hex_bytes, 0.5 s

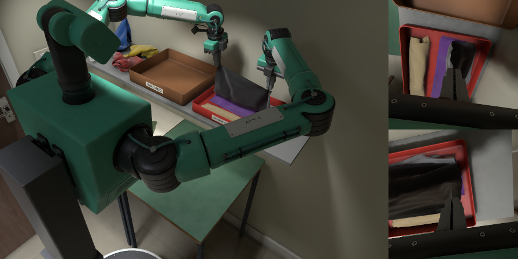R 320 620 988, 11 98 15, 80 0 -60, 2. L 120 609 1137, 15 99 7, 59 -14 80, 2. Base. Camera 1960, 2 66 75, 100 -3 0

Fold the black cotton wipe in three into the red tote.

8C08028A280E813808FFF8098D388E7A97F87F5FFF800800800
